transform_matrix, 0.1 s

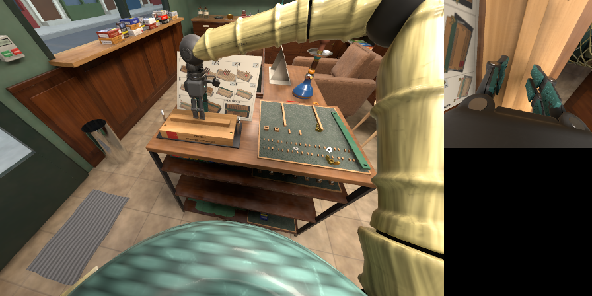R 668 175 117, 0 0 -100, -100 7 0, 46. Camera 128 11 493, 66 9 -74, 13 -99 0
matrix: -0.067 -0.998 0.005 0.668 -0.998 0.067 0.001 0.175 -0.002 -0.005 -1.000 0.117; gripper: 0.046

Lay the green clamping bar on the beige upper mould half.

matrix: -0.171 -0.985 0.005 0.670 -0.985 0.171 -0.004 0.129 0.003 -0.005 -1.000 0.132
